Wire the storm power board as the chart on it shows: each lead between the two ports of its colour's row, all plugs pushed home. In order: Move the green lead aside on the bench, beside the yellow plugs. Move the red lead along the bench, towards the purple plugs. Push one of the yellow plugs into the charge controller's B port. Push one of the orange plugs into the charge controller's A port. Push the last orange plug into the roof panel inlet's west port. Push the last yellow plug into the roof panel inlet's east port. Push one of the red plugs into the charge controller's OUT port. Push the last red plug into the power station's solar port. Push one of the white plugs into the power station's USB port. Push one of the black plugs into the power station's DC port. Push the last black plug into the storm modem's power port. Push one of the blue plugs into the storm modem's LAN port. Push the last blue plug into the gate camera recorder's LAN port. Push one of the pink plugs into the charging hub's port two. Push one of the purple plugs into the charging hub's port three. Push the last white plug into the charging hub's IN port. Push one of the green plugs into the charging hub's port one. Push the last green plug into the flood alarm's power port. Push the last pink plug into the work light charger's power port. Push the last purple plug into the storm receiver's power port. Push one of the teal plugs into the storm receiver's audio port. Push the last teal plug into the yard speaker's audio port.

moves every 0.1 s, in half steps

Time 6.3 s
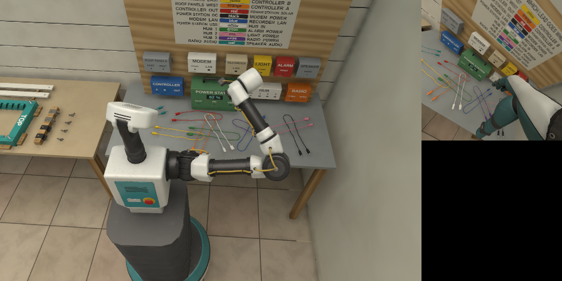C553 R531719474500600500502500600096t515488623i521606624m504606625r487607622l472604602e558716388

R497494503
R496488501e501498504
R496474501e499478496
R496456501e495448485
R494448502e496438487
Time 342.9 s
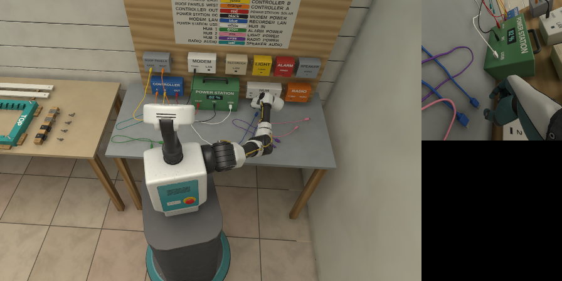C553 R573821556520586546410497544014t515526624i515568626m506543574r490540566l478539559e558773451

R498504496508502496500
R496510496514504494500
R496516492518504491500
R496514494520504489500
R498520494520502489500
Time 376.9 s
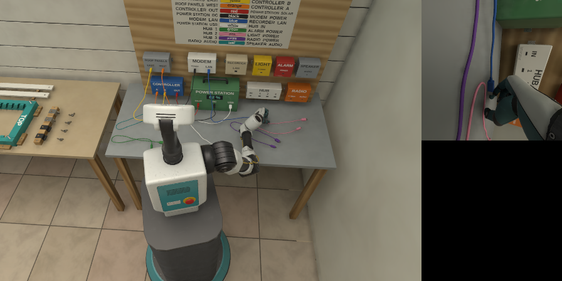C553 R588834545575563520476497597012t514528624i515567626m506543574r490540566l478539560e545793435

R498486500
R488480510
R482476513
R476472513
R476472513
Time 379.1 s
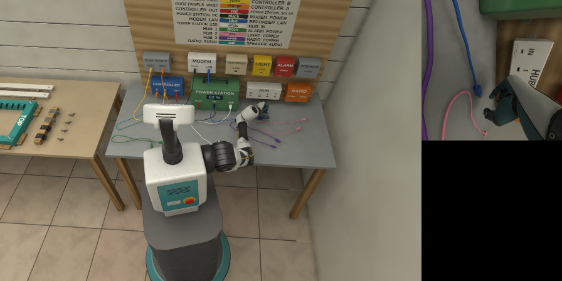C553 R588828550577563505490504599013t515527624i515567626m506543574r490540566l478539560e539790445

R524518499
R522516499
R514516494
R506514484
R501508472
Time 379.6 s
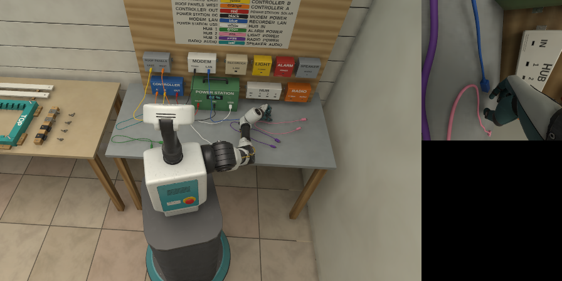C553 R593833549577563505491504599013t515527624i515567626m506543574r490540566l478539560e540789446

R501500464
R503496458
R503496458
R503496458
R503496462
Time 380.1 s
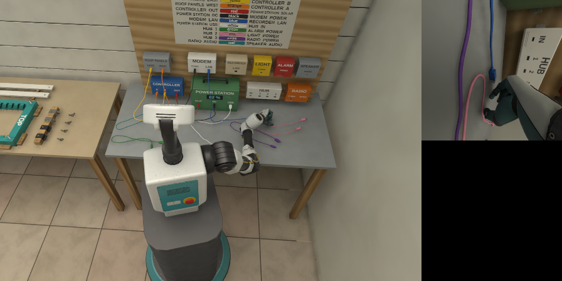C553 R594834541577563505490504599013t515527624i515567626m506543574r490540566l478539560e546793435

R501490478
R498482496
R486474512
R477470519
R471468521
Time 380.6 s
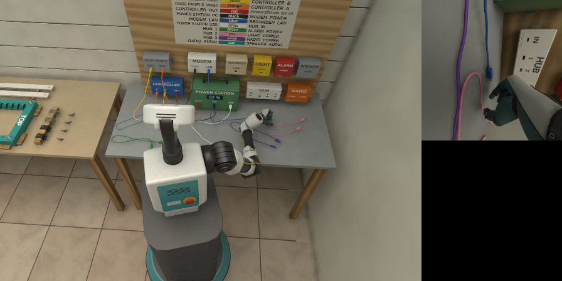C553 R592830539577563505490504599013t515527624i515567626m506543574r490540566l478539560e547793434

R469468523
R457480525
R443490528
R433496528
R435494528
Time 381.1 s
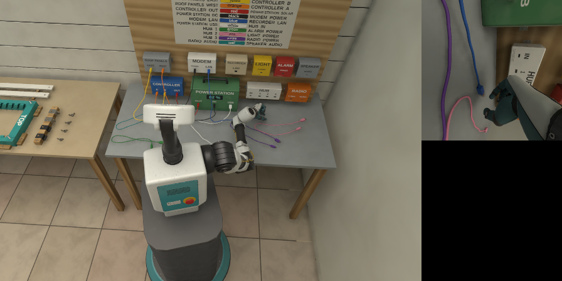C553 R581826546577563505490504599013t515527624i515567626m506543574r490540566l478539560e538794441

R459496517
R482496507
hold
hold
hold
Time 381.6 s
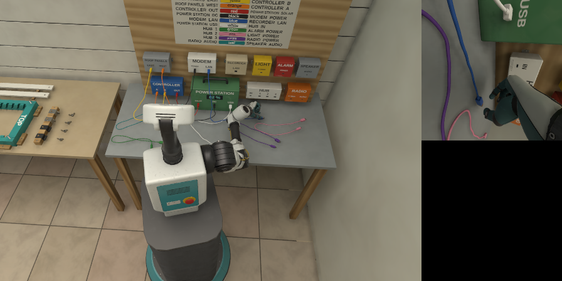C553 R575826548577563505490504599013t515527624i515567626m506543574r490540566l478539560e533794443

hold
R502506496512502508500
R504516494522504513500
R504526492520504505500
R498528496510502492500
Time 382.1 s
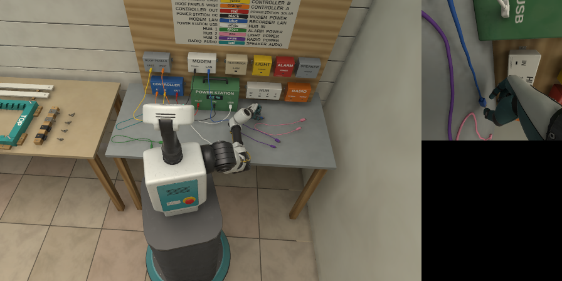C553 R576829548574566510493493599013t515527624i515567626m506543574r490540566l478539560e535795440

R494526498
R496516500500500494500
R498506498
hold
R500500496
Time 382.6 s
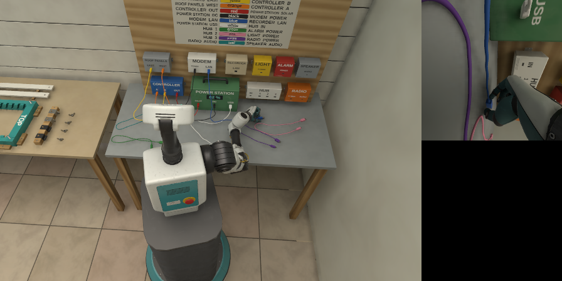C553 R576834548577562510493493599012t514528624i515567626m506543574r490540566l478539560e533796441

Rt502504501i501494500
hold
Ri501493500
Rt502506500i500494500
Rt502507500i500494500
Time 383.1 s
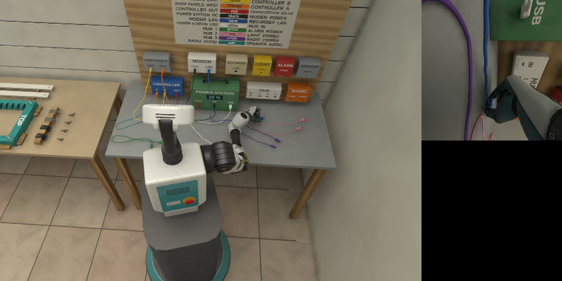C553 R576834548577562510493493599005t513531625i516559626m506543574r490540566l478539560e533796441

Rt502507500i500493500
Rt503505499i501495499
Rt503511496i502489495m500500498r500500498l501501499
Rt504517493i503483492m500500497r500500497l501500497
Rt504520493i503482492m500500497
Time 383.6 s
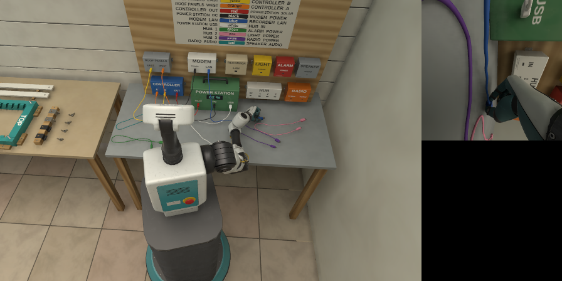C553 R576834548577562510493493599001t513534625i516556626m506544573r490540564l479539558e533796441

Rt504520493i504481492m500500497r500500497l501500497
Rm500500497r500500497l501500497
Rt503518494m500500497
R496510496t504517495m500500497r500500497l500500498
hold
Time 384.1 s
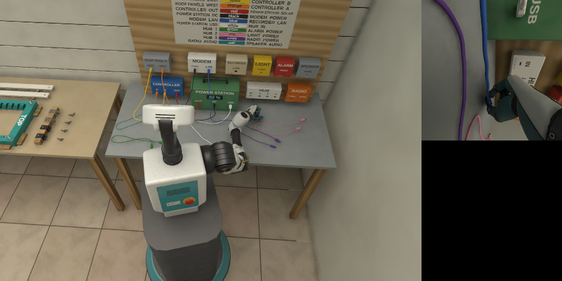C553 R576832548578562511492491599000t510537623i524555626m507544568r491540560l479539554e533795441

Rt508516495i495481492m500500497r500501497l500501498
R496512494t510516494i495481491m500500497
R496506494
R496500492t512517494i494481491m500501498r499501498l500501499
R502488494
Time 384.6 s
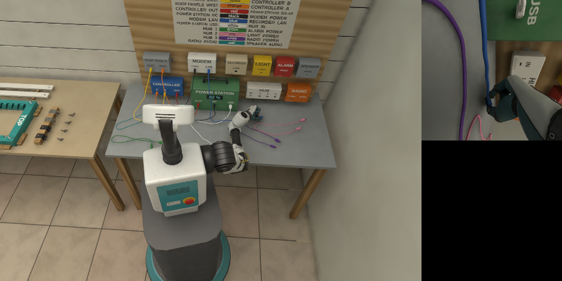C553 R576832548577562511493492599000t511536624i523554626m507544564r490541557l479540552e533796441

R508476498t513518494i497481491m500501498r499501499
R516462500t509514496i498486494r500501499l500501499
R518462499t502510497i500491497r500502499
R514472500t497511497
Rt496511497m500500501r500501500
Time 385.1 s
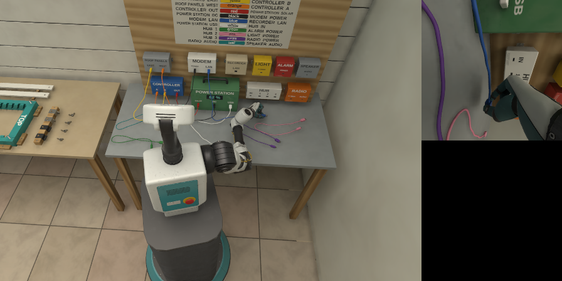C553 R579826548577563510493493599002t518534625i516557626m507545563r490543556l478542551e537794440

R500494498t497510497r500500501l500500501
hold
hold
hold
R492468496496496492500
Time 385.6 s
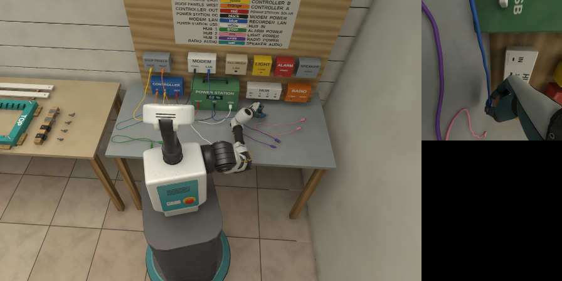C553 R580826548577562510493493599002t515534625i516557626m507545563r490543557l478542552e537794440

R484440492488490484500
R470422489477484477500t501510497i502488496
R462424485469478471500i502489496
R456424485465474465500i502488496
R455426483463472463500t501512496i502487495r500500499
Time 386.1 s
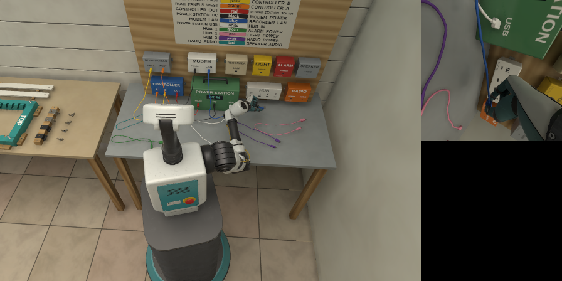C553 R572807546588545513477519595002t515534625i516557626m507545564r490543557l478542552e535795440

R455428481461472463500t501514496i502485495m500500499l500500499
R457428481461470463500t501516495i503484494
R455430481461470461500t501518494i503482493
R457434483461470463500t502519494i504480492
R454440489461468463500
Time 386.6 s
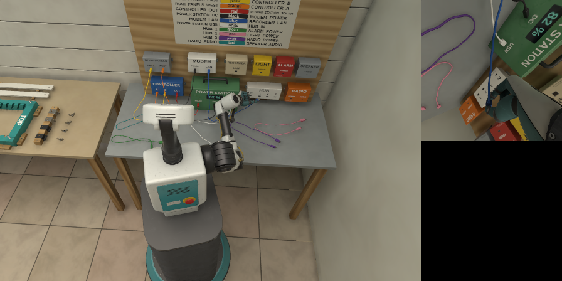C553 R561790542594522526466558574000t513535624i522556626m507545563r490543556l478542551e527796443

R454442495463468463500t502517495i501482493
R452450499463468465500t505514496i495485493
R450450506463466465500t508507498i494489495
R448458510461466465500t510508498i499490496
R448460514463466463500
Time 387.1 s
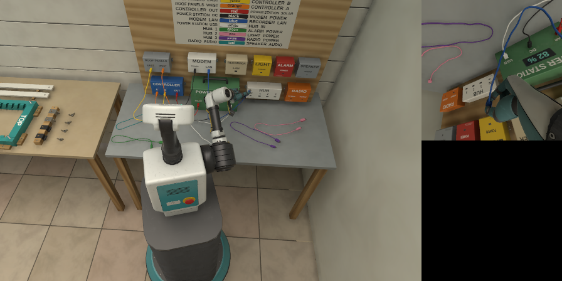C553 R549778545587506548471587541002t515533625i516556626m507545563r490543556l478542551e515794449

R450462516463466465500t504511497i501491497m500500501l501500501
R451462518463466465500
R451462518465466465500t499512497
R453464521467466465500t499511497
R461468539471470469500
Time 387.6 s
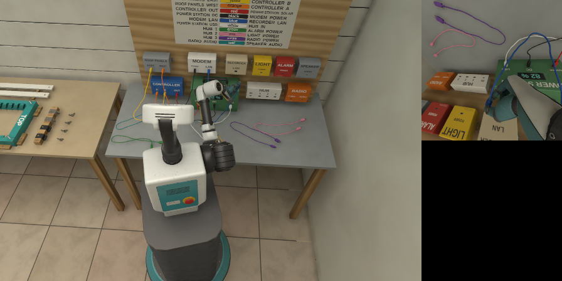C553 R536770551570501571493600506002t515534625i516557626m507545563r490543556l478542551e503790455

R470476557477478477500
R484484565486486486500
R492490558494494494500t501512497i502488496
R499494534t501514496i503486495
Rt501515495i503484494m500500499l500500499
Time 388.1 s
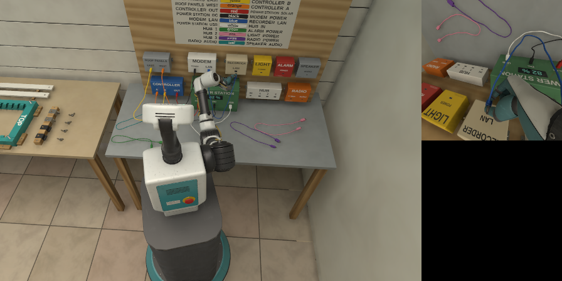C553 R534768565564501577501600497002t515534625i517557626m507545564r490543556l478542551e500781464

Rt501513496i502486495
R498496496500498500500t501509497i501489496
R498496498
Rm500500501l500500501
hold
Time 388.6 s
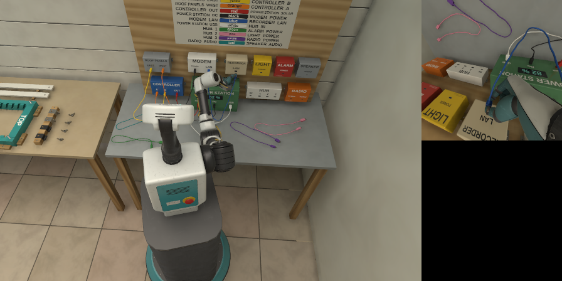C553 R533768564564501577501600497002t514533625i516556626m507545563r490543556l478542551e500781464

hold
hold
hold
hold
hold
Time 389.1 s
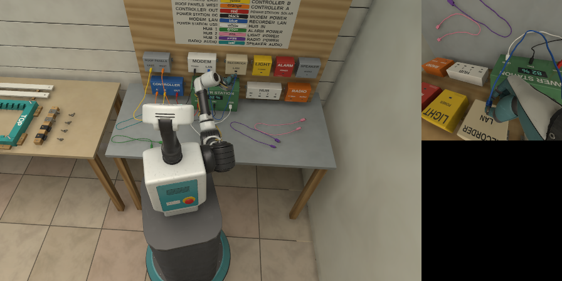C553 R534768564564501577501600497002t514533625i516556626m507545564r490543556l478542551e500781464

hold
hold
hold
hold
hold
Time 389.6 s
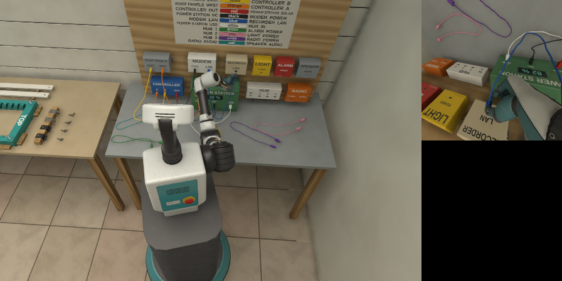C553 R534768564564501577501600497002t514533625i516556626m507545564r490543556l478542551e500781464

hold
R504498504504490500500
R508500510506482502500
R508500510506484502500
R500498508
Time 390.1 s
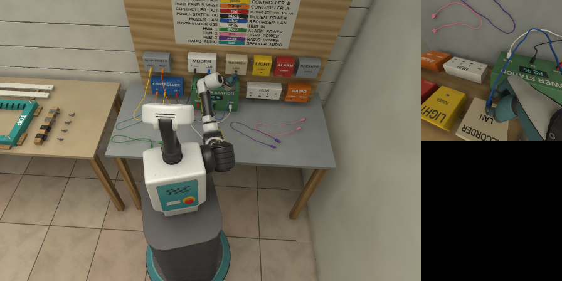C553 R535768567557499582500600500002t514533625i516556626m507545564r490543556l478542551e503782463

R496496506
R496494504
hold
hold
hold
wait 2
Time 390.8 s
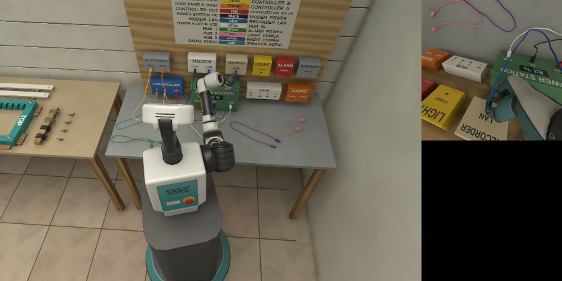C553 R535768568556499583501600500002t514533625i516556626m507545564r490543556l478542551e503782463

hold
hold
R498496494500498512500
R498494492501498522500
R500492496501500520500
R500494502
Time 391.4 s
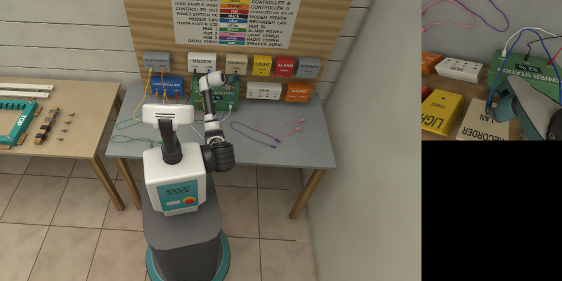C553 R535768567556505583489599501002t514533625i516556626m507545564r490543556l478542551e505781464

R498496504
R498496502
R498496502
R498496504
R498494506
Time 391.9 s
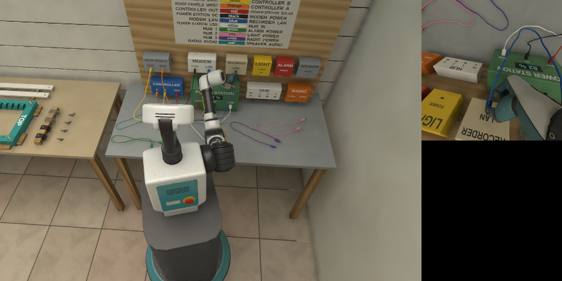C553 R535768569556506583489599500002t514533625i516556626m507545564r490543556l478542551e505780465

R498494506498500500500
R498494504496500500500
R498494504
hold
Rt500511497l501500500
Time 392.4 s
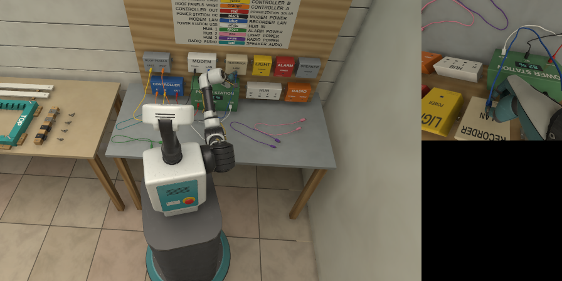C553 R535768570556507583489599499002t514533625i517556626m507545564r490543556l478542551e505778467

Rt501513496i502488495
Rt501515496i502486495m500500499
Rt501516495i502484494
Rt501518494i502483493
R500498502t502519494i503480492
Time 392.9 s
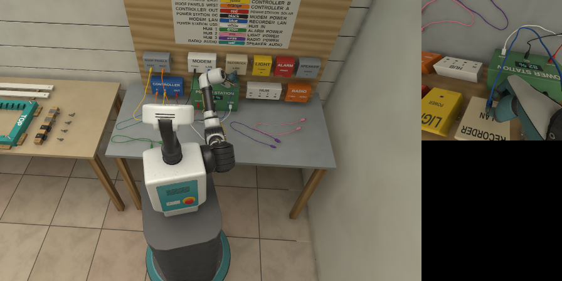C553 R535768570556507583489599499001t513534624i516556626m507545563r490543556l478542551e505778467

R500496504498500500500
R498496506
Ri502481492
hold
hold
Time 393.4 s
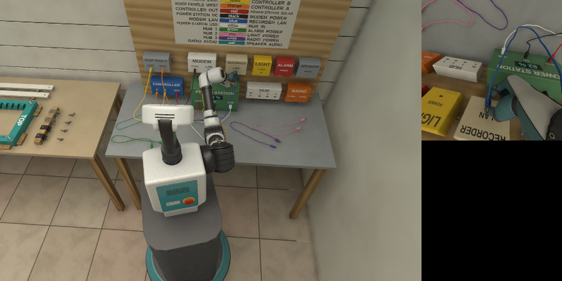C553 R534768571556508583489599498001t516534625i523555626m507545563r490543556l478542551e504777467

hold
R502500494504500500500
R504500486506500498500
R501500482504500498500t500518494i496483492
R499498480t502518494
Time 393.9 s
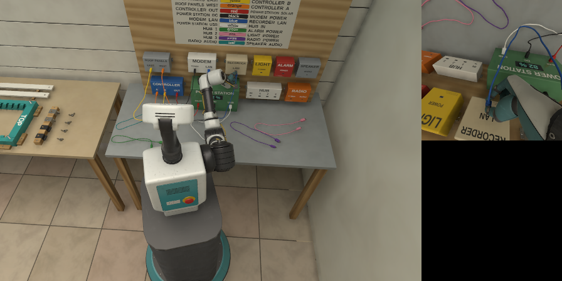C553 R535768570556506583489599501001t513534625i519555626m507545563r490543556l478542551e505780466

Rt504517494i498484493
Rt506515496i501486495l500500499
Rt507510498i501491497
R498496498t506509498i500492497m500500501l501500500
Rr500500501l501500501
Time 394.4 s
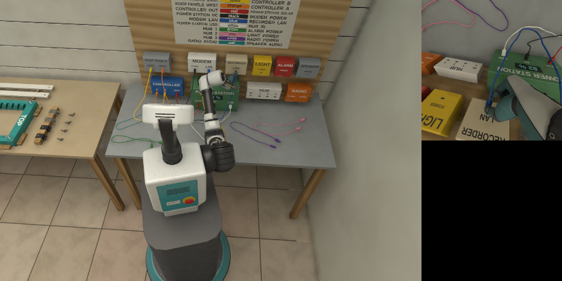C553 R535768568556506583489599500003t516533625i516557626m507545563r490543556l478542551e505781465

Rt502510497m500500502
Ri501491497r500499501l500499501
hold
Rt501509498r500500501
hold
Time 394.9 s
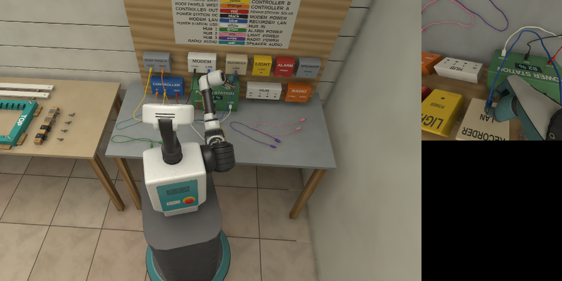C553 R535768568556506583489599500003t515533625i516557626m507545565r490542557l478541552e505781465

hold
hold
hold
hold
hold
Rt500509497l500500501
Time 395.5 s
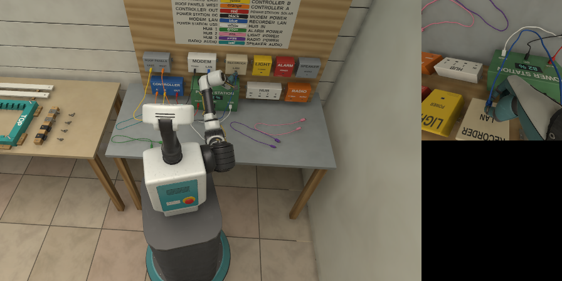C553 R535768568556506583489599500003t515533625i516557626m507545565r490543558l478541552e505781465

hold
hold
hold
hold
hold
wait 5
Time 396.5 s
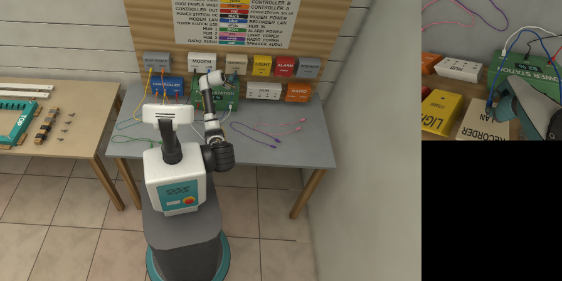C553 R535768568556506583489599500002t513533625i516557626m507545565r490543558l478541553e505781465

R500494496506492506500t502510498i501490497
R502494496510486510500i501489497l501501499
R504494498508488508500m500500499r499500499
R500496502t502510497i502489496
R498494504
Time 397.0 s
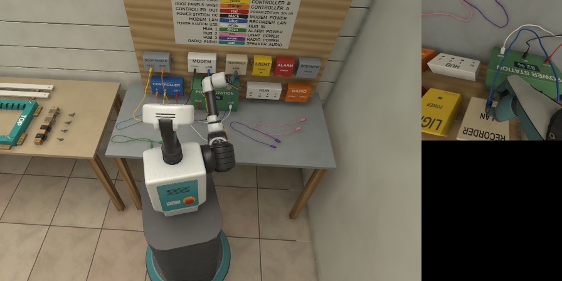C553 R535768568550504587484599504002t513533625i516556626m507545564r490543557l479542552e509783463

R496496504
R498496502
R498496504
R500494506498500500500t502513497i502489496r500500499
R500494508t502514496i502487495m500500499l500500499
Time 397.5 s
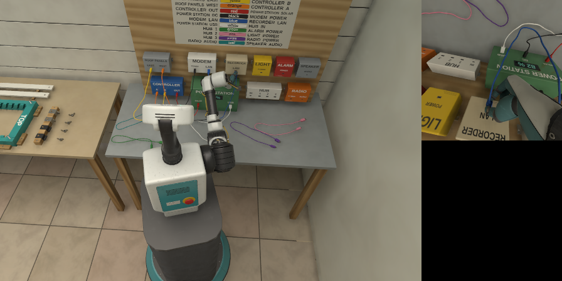C553 R535768569550505587485599504002t514533625i516556626m507545564r489543557l479542552e508782464

R498494510498500500500t501516495i502485494
R498496512498500500500t501517495i502483494
Rt502519494i503482493r500501499
Ri504481492
hold
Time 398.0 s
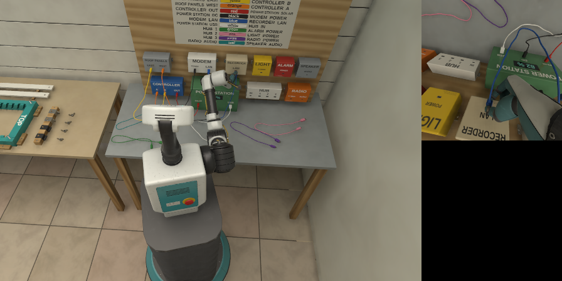C553 R535767570550506586484599502001t514534625i519556626m507545563r490543556l478542551e508781465

hold
R500498506498500500500t505515495i493485493
Rt510514495i492486493
Rt513515495i494484492
R498498504t516517494i498485493
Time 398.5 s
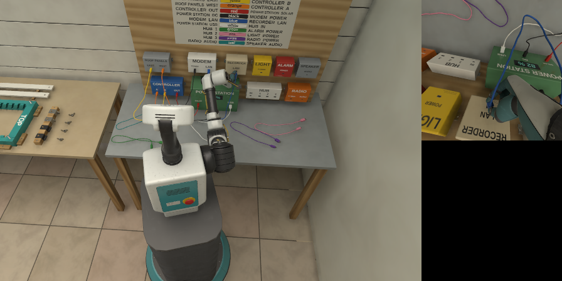C553 R535767570550507586484599502000t506535624i519552624m507545563r490543556l478542551e508780465

Rt517520494i500487494
Rt518522494i501490496
hold
hold
hold
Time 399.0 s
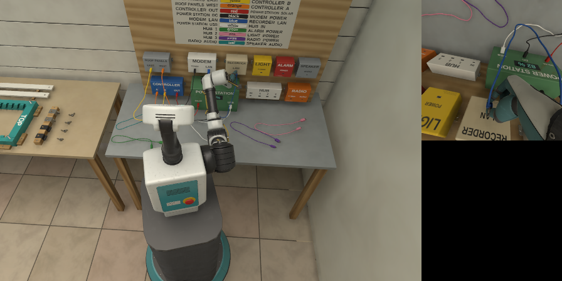C553 R535768570550507586484599501002t510531625i517552625m507545563r490543556l478542551e508780465

hold
hold
Rt506521492i503483493
Rt502519493
hold
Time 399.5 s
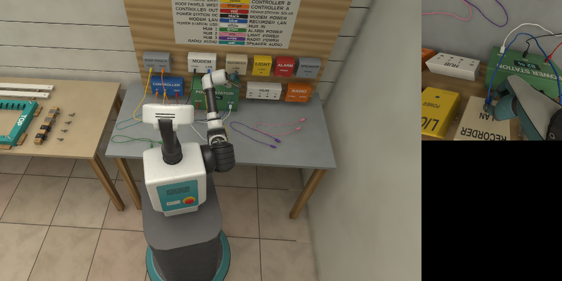C553 R535768571550507586484599501001t520536625i516557626m507545563r490543556l478542551e508780465

Rt500517494
hold
R499492482502502500500
R501492458504504502500t499517494i503481493
R508504430504512508500t499516494
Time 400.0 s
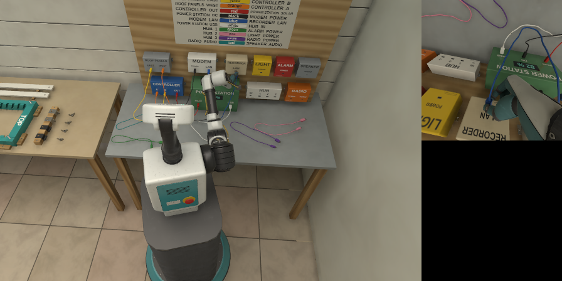C553 R535767569550507586484599502001t519535625i516557626m507545563r490543556l478542551e508782464

R519518413508522514500t498513496i503485495
R533532413511532520500t499514495i503483494
R544546421515540526500t499517494i503481492
R548554430517546529500t500518494i504479492
R550560438519548529500
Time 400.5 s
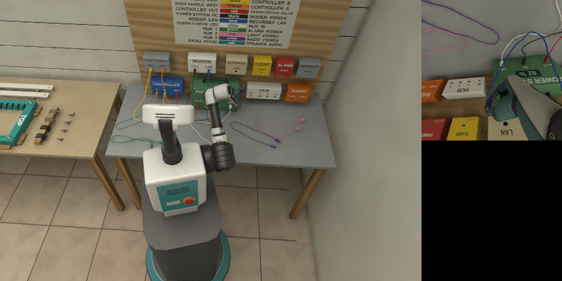C553 R544777547571510569469593519001t517535625i518557626m507545563r490543556l478542551e516794450

R552562444519546527500t500518494
R556564446519546525500t505517494i492482492
R552560450519544523500t506513496i490491496
R547556457517540521500t507514496i493487495
R539546463515532518500i500483493
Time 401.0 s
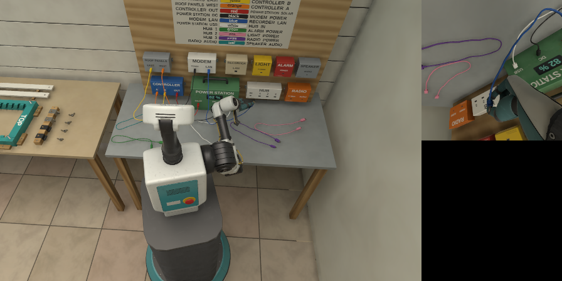C553 R558793534589519541462580546000t510535624i517556627m507545563r490543556l478542551e527799438

R533536467512526516500t504511497i501486495
R519522477508518510500t502510498i501488496
R508508490504508504500t501511497
hold
hold
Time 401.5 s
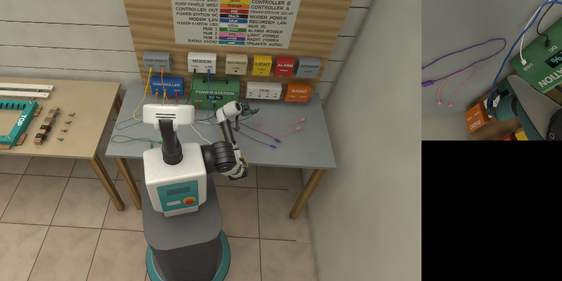C553 R564799529593523530463574556001t509534625i516556626m507545563r490543556l478542551e532799433

hold
R498496498
hold
hold
B500504500
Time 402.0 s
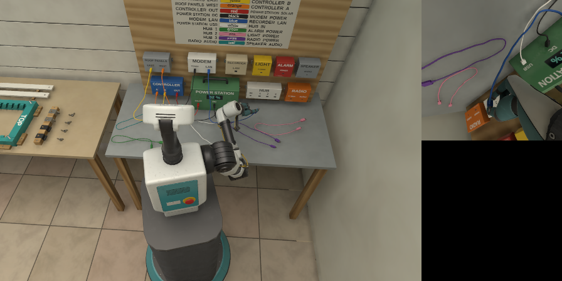C553 R564799529593523530463574556001t509534625i516556626m507545563r490543556l478542551e532799433

B498513500
B496526500
B494539500
B493550500
B492556500
